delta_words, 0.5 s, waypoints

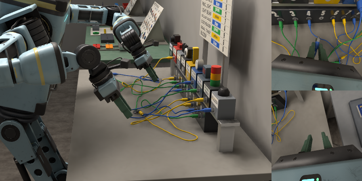R -25 457 1098, 55 83 4, 9 -1 -100, 33. L 88 538 1681, 53 84 -13, -22 -1 -98, 13. Base. Camera 649, 0 33 94, 100 0 0

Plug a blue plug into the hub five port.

R right 1 down 1 tipaway 0 L right 85 down 35 near 40 ccw 19 close 13 B500500500
